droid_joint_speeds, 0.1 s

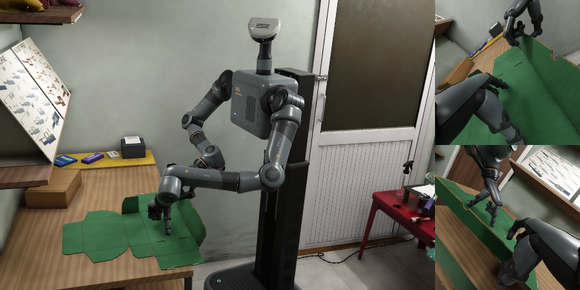R joints 27 36 -87 114 -31 -77 96, 420 15 47, 36 4 -93, 93 12 36, 29, tips 16 15 108, 27 77 109, 6 44 75, -13 41 67. L joints 24 31 -25 86 71 -76 -62, 547 150 13, 0 -2 -100, -8 100 -2, 74, tips 16 16 121, 29 -106 124, 6 -44 75, -13 -40 67. Torso joints 728. Base. Camera 974 1405 807, -43 -84 -34, -89 45 4

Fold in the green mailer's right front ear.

[0.01, 0.21, 0.22, 0.10, 0.38, 0.15, -0.09, 0.70, 0.000, 0.000, 0.000, 0.000, 0.000, 0.000, 0.000, 0.000, 0.000, 0.000, 0.000, 0.000, 0.01, 0.00, 0.00, -0.01, 0.00, 0.00, 0.00, 0.39, 0.000, 0.000, 0.000, 0.000, 0.000, 0.000, 0.000, 0.000, 0.000, 0.000, 0.000, 0.000, 0.000, 0.000, 0.000, 0.00]
